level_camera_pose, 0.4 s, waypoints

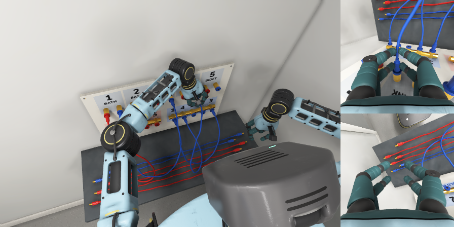R 373 730 410, 0 100 0, -100 0 4, 28, tips 19 -22 131, 19 22 131, -19 22 131, -19 -22 131. L 125 659 539, 38 91 15, -88 40 -26, 2, tips 19 9 132, 19 -9 131, -19 -11 130, -19 11 130. Base. Camera 970, 1 82 58, 100 -1 0
R593682353500600500400500504028t500500500i500500500m500500500r500500500 L531665385538591515412540474002t500500500i500500500m500500500r500500500 B500500500

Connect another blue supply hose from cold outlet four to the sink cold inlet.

R594683352499600500400499506028 L530661380537592515413539472032t500516499i500483499m500486501r500513501
